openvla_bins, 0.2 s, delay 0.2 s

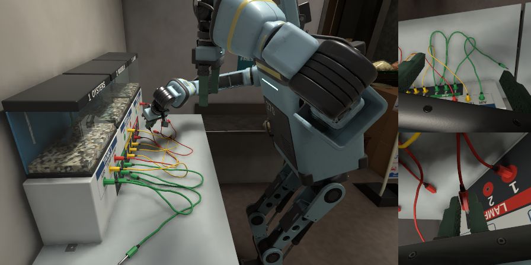R -235 -34 1125, -44 53 72, -70 30 -65, 13. L 27 -99 619, -2 91 42, -27 40 -87, 110. Base. Camera 545, 3 -91 -42

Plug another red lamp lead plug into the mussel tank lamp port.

127 126 113 129 102 116 0 128 128 128 128 128 128 254 128 128 128
